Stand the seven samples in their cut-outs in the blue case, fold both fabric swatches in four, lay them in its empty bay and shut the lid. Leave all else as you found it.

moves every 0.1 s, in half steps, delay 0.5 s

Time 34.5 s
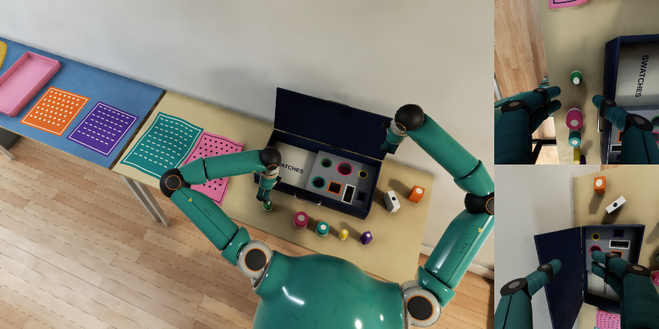C560 R604742412514593535466537414044t500469645i512530647m488530647e644717342 L503793388499600499544501590047t500533646i512468646m488469646e432732368

hold
L500504500
L500524500
L500546500e504504507
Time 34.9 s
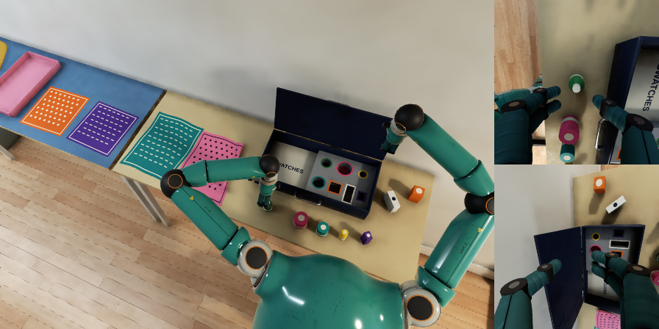C560 R604742412514593535466537414044t500469645i512530647m488530647e644717342 L503803389499600499538501593047t500533646i512468646m488469646e431735369

L499554499
L500550500t500496500i500504500m500504500
L500546500t500488500i500512500m500512500
L500542500t500488500
L501526499t500495500i500504500m500503500
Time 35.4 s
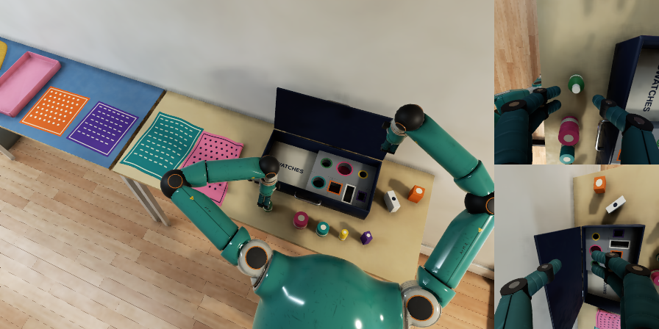C560 R604742412514593535466537414044t500469645i512530647m488530647e644717342 L503805389500600499538501593047t500533646i512468646m488469646e431735370

Lt500497499i500502500m500502500
Lt500492497i500504498m500504498
Lt500489496i500508498m500508498
hold
